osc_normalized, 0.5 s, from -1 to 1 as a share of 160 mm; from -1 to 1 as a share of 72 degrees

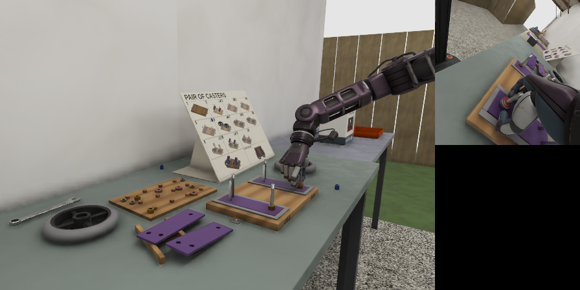R 451 -227 28, -4 -1 -100, 0 100 -1, 18, tips 13 18 90, 14 60 91, 6 37 60, -8 34 54, -18 34 47. Base. Camera 186 544 307, 56 -80 -21, -82 -57 1

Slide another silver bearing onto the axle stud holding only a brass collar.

[0.001, 0.000, 0.057, 0.000, 0.000, 0.000, 0.56, 0.007, 0.008, -0.002, 0.000, 0.000, 0.000, 0.000, 0.000, 0.010, 0.000, 0.000, 0.000, -0.001, -0.008, 0.014, 0.000, 0.000, 0.000]
